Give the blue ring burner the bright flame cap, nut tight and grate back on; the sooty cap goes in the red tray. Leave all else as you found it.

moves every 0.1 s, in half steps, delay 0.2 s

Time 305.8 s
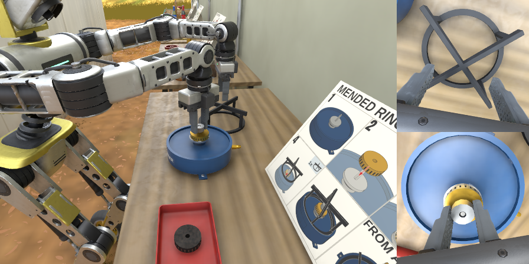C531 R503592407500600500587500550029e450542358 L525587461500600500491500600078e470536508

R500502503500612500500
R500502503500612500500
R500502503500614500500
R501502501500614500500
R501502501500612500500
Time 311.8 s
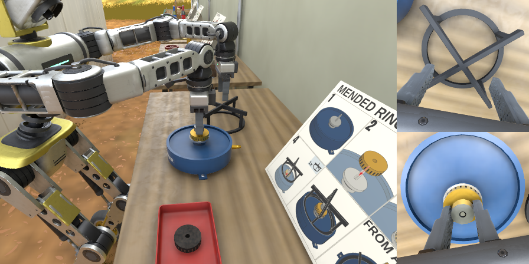C531 R503592407500600500521500598029e450541358 L525587461500600500491500600078e470536508

R500502503500614500500
R500502503500612500500
R500502503500612500500
R500502503500612500500
R500502503500612500500
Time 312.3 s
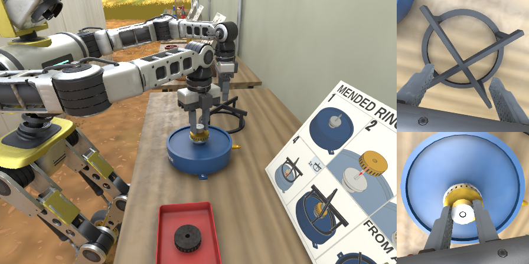C531 R503592407500600500595500531029e450541358 L525587461500600500491500600078e470536508

R500502503500612500500
R500502503500614500500
R500502503500614500500
R501502501500612500500
R501502501500612500500
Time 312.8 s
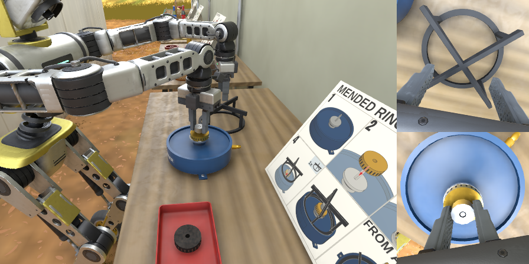C531 R503592407500600500574500433029e450541358 L525587461500600500491500600078e470536508

R501502501500614500500
R501502501500614500500
R501502501500612500500
R501502501500612500500
R501502501500614500500
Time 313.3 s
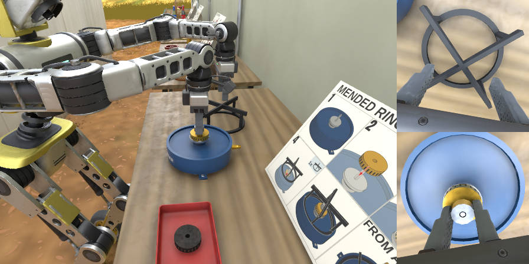C531 R503592407500600500480500402029e450540358 L525587461500600500491500600078e470536508

R501502501500614500500
R501502501500612500500
R501502501500612500500
R501502501499612501500
R500502500499612501500
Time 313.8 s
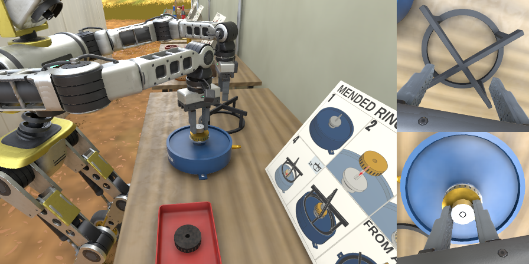C531 R503592407500600500405500469029e450540358 L525587461500600500491500600078e470536508

R500502500500606500500
R500502500500566500500
R500502500500524500500
hold
hold
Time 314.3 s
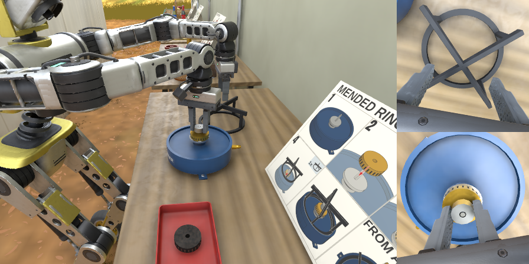C531 R503592407500600500408500538029e450539358 L525587461500600500491500600078e470536508

R500500500500484500512
R500500500500464500500
R500500500500432500500
R500500500500404500500
R500500500500390500500
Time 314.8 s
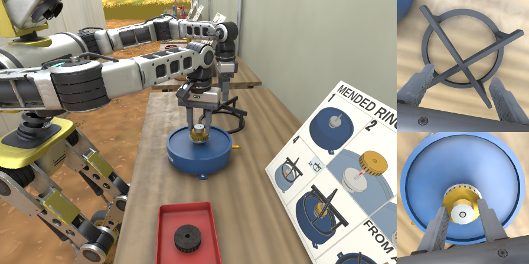C531 R503592407500600500401500512041e450539358 L525587461500600500491500600078e470536508

R500500500500388500500
R500500500500388500500
R500500500500388500500
R500498500500388500500
R500498500500388500500
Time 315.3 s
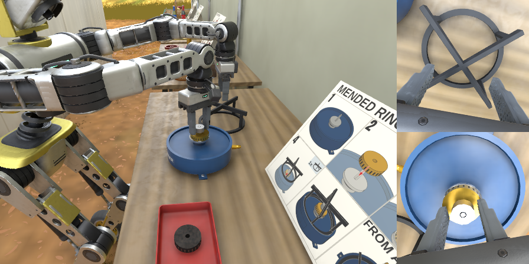C531 R503592407500600500439500421041e450540358 L525587461500600500491500600078e470536508

R500500500500386500500
R500502500500386500500
R501500501500388500500
R500500500500388500500
R500500500500388500500
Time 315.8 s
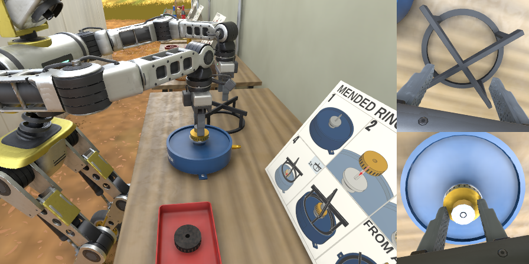C531 R503592407500600500538500407041e450541358 L525587461500600500491500600078e470536508

R500500500501388501500
R500500500501388501500
R500500500500388500500
R500500500500388500500
R500500500500388500500
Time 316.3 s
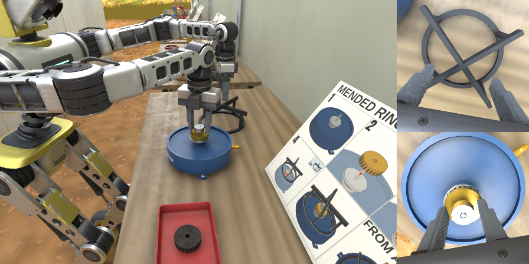C531 R503592407500600500599500486041e450541358 L525587461500600500491500600078e470536508

R500500500500388500500
R500500500500386500500
R500500500500386500500
R500500500500388500500
R500500500500388500500
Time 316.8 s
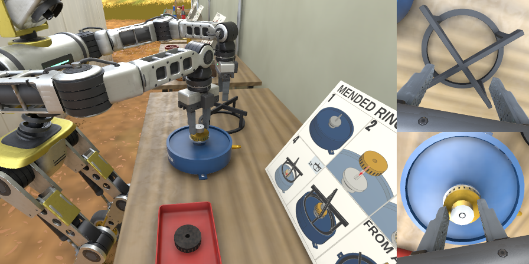C531 R503592407500600500562500579041e450542358 L525587461500600500491500600078e470536508

R500500500500388500500
R500500500500388500500
R500500500500396500500
R500500500499434501500
R501500499499476501500
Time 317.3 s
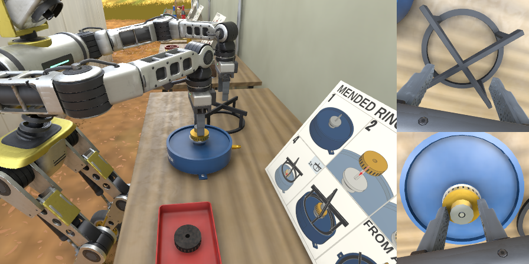C531 R503592407500600501465500594041e450542358 L525587461500600500491500600078e470536508

R500500500500496500500
hold
hold
R500500500500516500460
R500502500500536500500
